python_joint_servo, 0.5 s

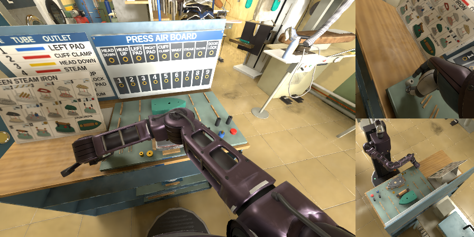R joints 79 -18 -98 84 -135 73 -105, 389 286 44, 0 0 -100, 82 58 0, 15, tips 13 20 105, 13 59 106, 6 37 62, -9 34 56, -18 32 50. Torso joints 729. Base. Head -6 47. Camera 130 -9 520, 68 -7 -73, -10 -99 0
arm.servo_j([1.383, -0.316, -1.710, 1.468, -2.363, 1.267, -1.824])
arm.gripper.move(0.015)
arm.move_thumb(0.013, 0.020, 0.105)
arm.move_index(0.013, 0.059, 0.106)
arm.move_middle(0.006, 0.037, 0.062)
arm.move_ring(-0.009, 0.034, 0.056)
arm.move_little(-0.018, 0.032, 0.050)
torso.move(0.729)
base.move(0.000, 0.000, 0.000)
head.move(-0.105, 0.821)

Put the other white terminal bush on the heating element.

arm.servo_j([1.366, -0.316, -1.707, 1.466, -2.379, 1.271, -1.829])
arm.gripper.move(0.006)
arm.move_thumb(0.013, 0.026, 0.105)
arm.move_index(0.013, 0.053, 0.106)
